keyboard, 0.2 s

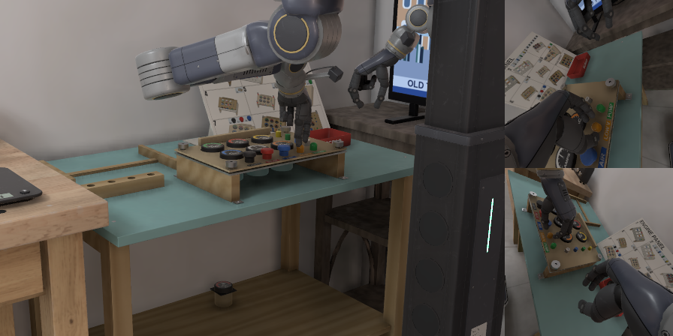R 294 328 1752, 0 100 0, -97 0 23, 25, tips 15 27 124, 24 67 125, 6 66 125, -10 40 66, -21 39 59. L 117 392 1628, 0 100 0, -23 0 -97, 25, tips 15 -27 124, 23 -67 125, 7 -67 125, -10 -40 66, -21 -40 59. Base. Camera 500, 0 27 96, 100 -1 0

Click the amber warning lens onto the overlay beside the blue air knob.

L> d1 x9 thumb 0 -5 0 index 0 5 0 middle 0 4 0
